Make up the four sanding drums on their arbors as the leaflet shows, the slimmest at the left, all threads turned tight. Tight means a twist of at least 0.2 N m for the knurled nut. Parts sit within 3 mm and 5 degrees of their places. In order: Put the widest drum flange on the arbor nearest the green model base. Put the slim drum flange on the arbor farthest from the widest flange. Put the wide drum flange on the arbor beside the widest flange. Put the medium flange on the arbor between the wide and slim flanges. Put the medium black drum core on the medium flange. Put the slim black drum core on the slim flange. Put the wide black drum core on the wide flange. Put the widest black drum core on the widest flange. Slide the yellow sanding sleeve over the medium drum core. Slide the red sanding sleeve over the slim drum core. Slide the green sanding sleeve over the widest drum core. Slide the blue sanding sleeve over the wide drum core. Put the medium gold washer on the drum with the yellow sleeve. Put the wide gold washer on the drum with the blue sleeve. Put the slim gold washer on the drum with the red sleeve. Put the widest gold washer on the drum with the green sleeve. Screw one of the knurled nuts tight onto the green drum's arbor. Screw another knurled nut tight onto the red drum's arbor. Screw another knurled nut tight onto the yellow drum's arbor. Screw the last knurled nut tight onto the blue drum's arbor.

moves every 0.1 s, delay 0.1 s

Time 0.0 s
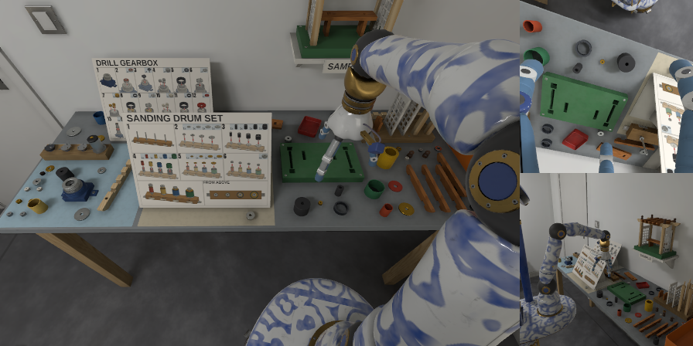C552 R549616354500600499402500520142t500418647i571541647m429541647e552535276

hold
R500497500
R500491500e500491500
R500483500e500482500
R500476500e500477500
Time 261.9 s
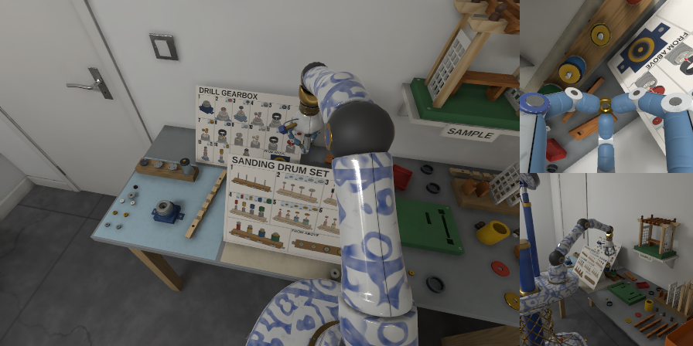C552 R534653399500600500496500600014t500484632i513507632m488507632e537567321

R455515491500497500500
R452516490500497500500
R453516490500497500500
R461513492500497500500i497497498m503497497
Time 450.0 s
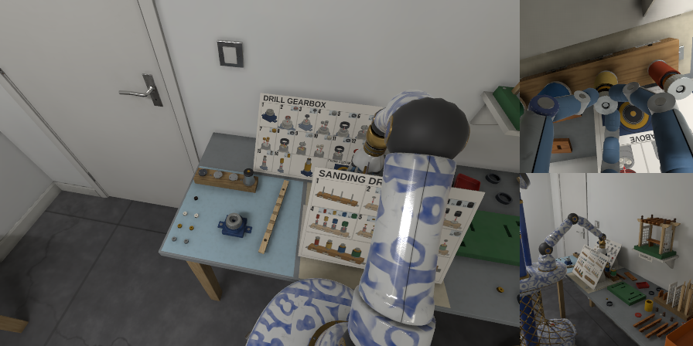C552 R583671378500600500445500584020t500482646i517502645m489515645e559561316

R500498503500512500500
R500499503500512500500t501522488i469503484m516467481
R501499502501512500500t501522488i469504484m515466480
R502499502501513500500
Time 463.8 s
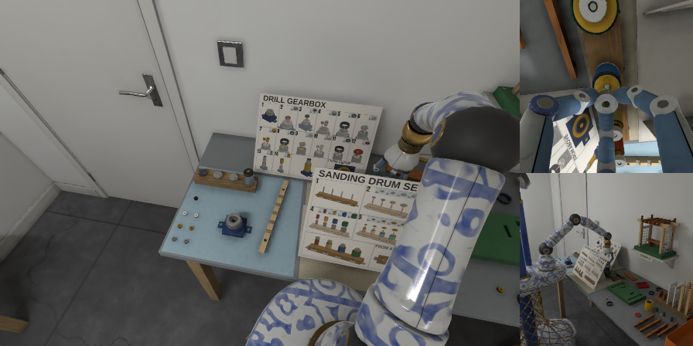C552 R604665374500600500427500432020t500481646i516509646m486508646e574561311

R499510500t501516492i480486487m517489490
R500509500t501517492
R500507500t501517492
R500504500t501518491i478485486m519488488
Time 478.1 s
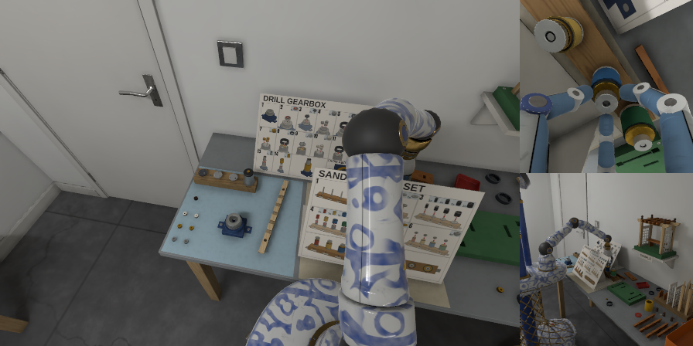C552 R605670374501600500589499546035t500474646i522512647m478513646e551571324

R501499500499439500500
R500500500499440500500e512493493
R500499500500439500500
R500500499500439500500
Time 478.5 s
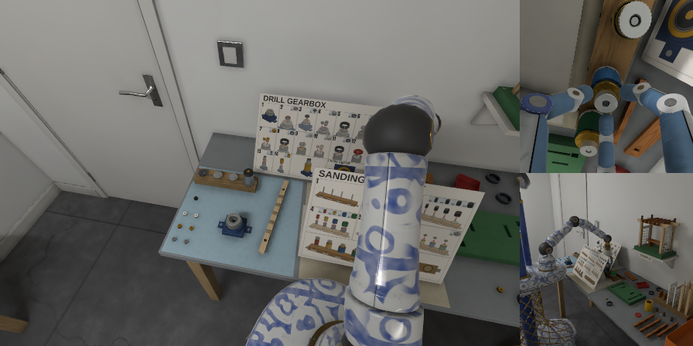C552 R605670374500600500521499598035t500474646i522512647m478513646e557567321

R501499500499439499500
R501500500499439499500
R500500500499440500500e512496493
R500500500500439500500
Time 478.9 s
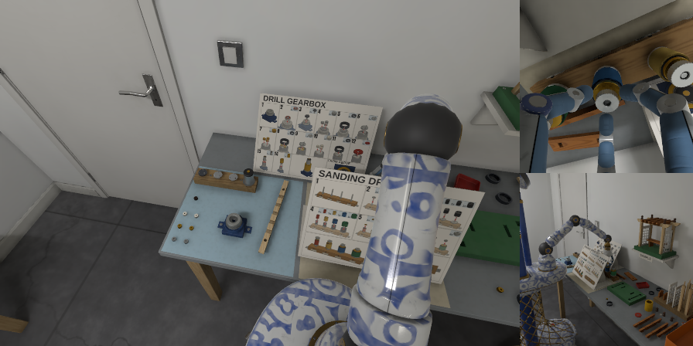C552 R605670374500600500437500578035t500474646i522512647m478513646e563565318

R500500500500439500500
R500499500500452500500
R500499500500476500500
hold
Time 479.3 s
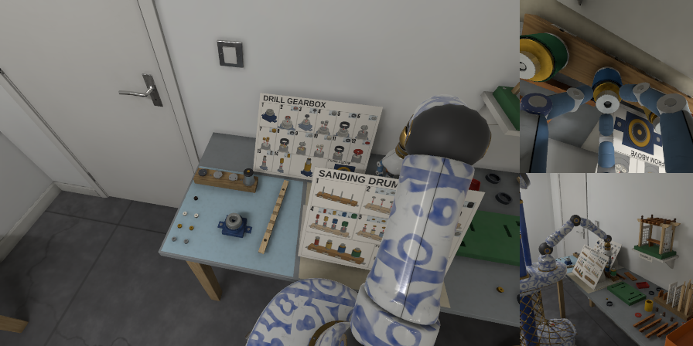C552 R605669374500600501401500513035t500474646i522512647m478513646e568563315

hold
Rt500502501i497499500m502499501
Rt500504501i495498500m504498501
Rt500505500i495498500m504498500
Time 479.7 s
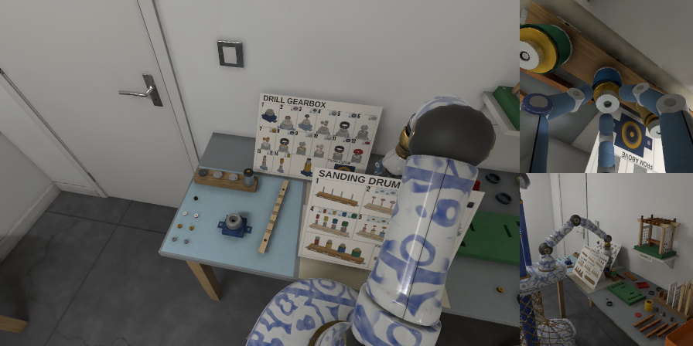C552 R605669374500600501401500512032t500476647i520512647m479512647e568563315

Rt500506500i495497500m505497500
Rt500506500i499499500m505497500
Rt500505500m505497500
Rt500505498i492496497m506496497
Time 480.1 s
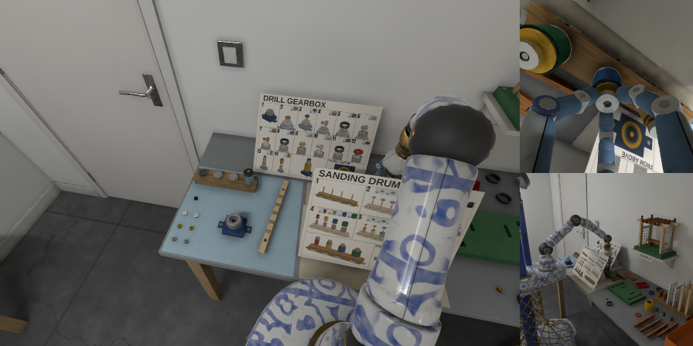C552 R605669374500600501401500512024t500482648i519511647m483510648e568563315

Rt500512493i481489490m516490490
R500500500500504500500t500517491i476486486m522487486
R500500500500525500500
R500499500500547500500t500516492m520489488
R500499500500558500500t500517491i477487485m521488486e482504509
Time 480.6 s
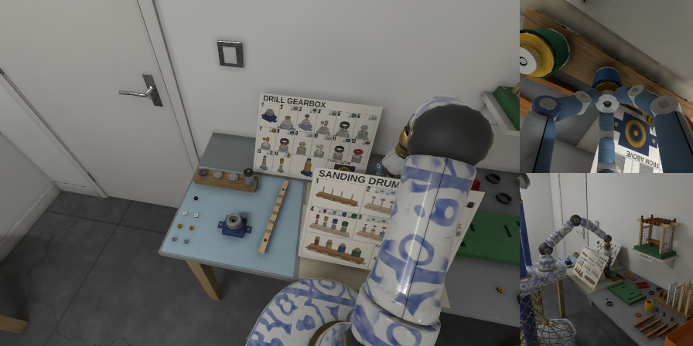C552 R605670374500600500407500536021t500483646i517510647m485509647e566564317

R500500500501560500500t500519490i474485483m524486484
R499500500501561500500t500521488i471484481m526484482
R500499500500561500500t500522487i470484479m527484481
R500499500500561501500
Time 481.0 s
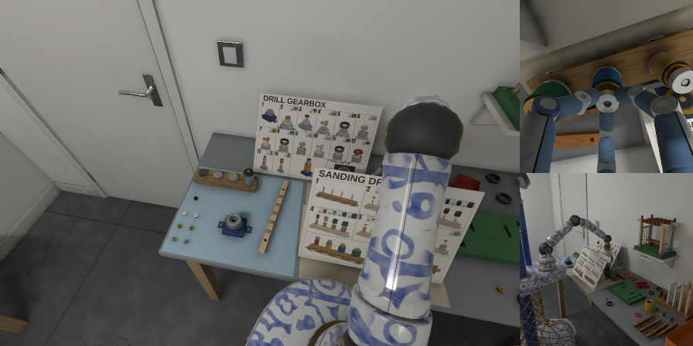C552 R605670374500600501468500595020t500483646i517509647m485509646e559566320

R500499500501560500500e484508509
R500499500501561500500
R499499501501561500500
R500499501501560500500
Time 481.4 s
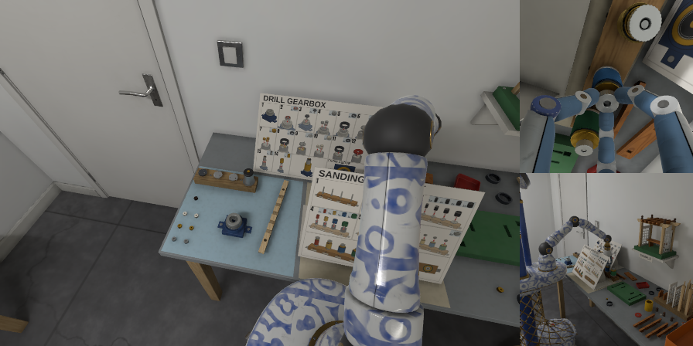C552 R605670374500600500553500585020t500483646i516510646m485509646e553569323

R500499501500561500500
R500499501500561500500e485512509
R500499500501561500500
R500499500501561500500i472483480
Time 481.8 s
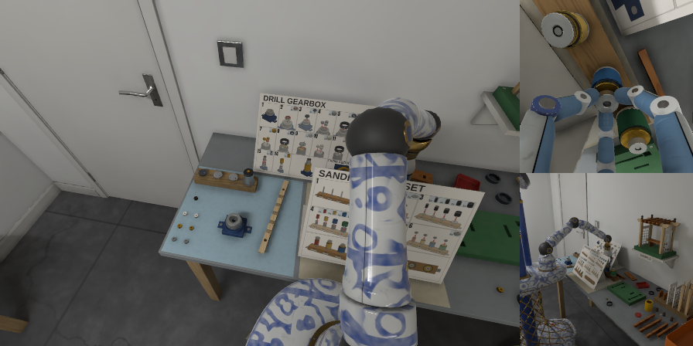C552 R605670374500600500599500512020t500482646i516510646m484508646e547574327

R500499500501561500500
R500499500500561500500e488514507
R500500500500562500500
R501500500500561500500
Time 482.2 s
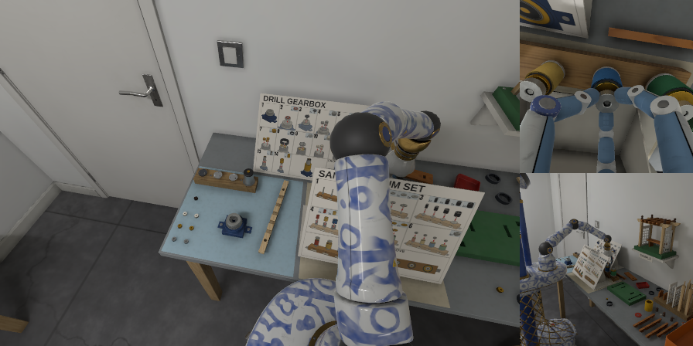C552 R605670374500600500572500430020t500483646i517509646m485509646e543579330

R500499500501560500500e490513506
R500499500501562500500
R500500499500561500500
R500500499500561500500
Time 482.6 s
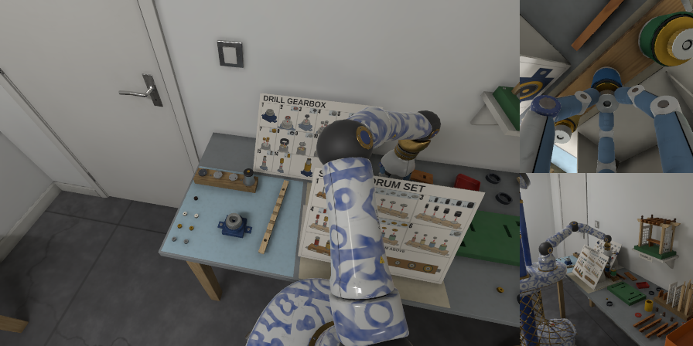C552 R605670374500600501491501400020t500483646i517509646m485509646e539584332

R500500499500557500500e493512504
R500500499500536500500
R500499499500514500500
hold
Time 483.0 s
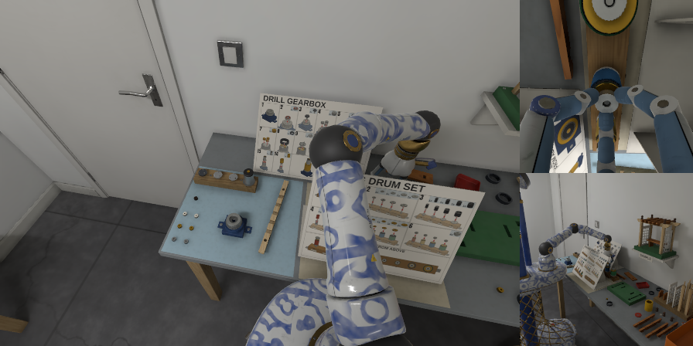C552 R605670374500600500432500426020t500482646i517509646m485509646e537588333

Rt500520489i474485483m525487484
Rt500517492i479488487m520489488
Rt500506498i492495497m507496497
Rt500499500i501500500m499500500
Ri501501500m499501500
Rt500499499i501501499m499501499
Rt500499499i501501499m499501499
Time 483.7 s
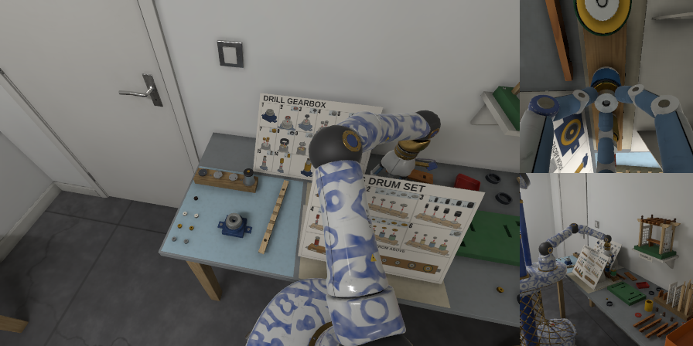C552 R605670374500600500432501427025t500479647i519510647m482509647e537587333

Rt500496500i504503500m496503500
R500500500t500495500m496503500
hold
Rt500499500i501501500
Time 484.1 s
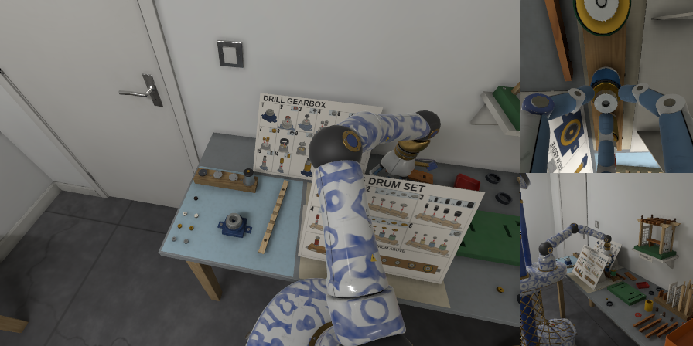C552 R605670374500600500432501427034t500474646i522512647m479512646e537587333

R500500500500496500500
R500500500500475500500
R500499500500453500500e504491497
R500499500500442500500
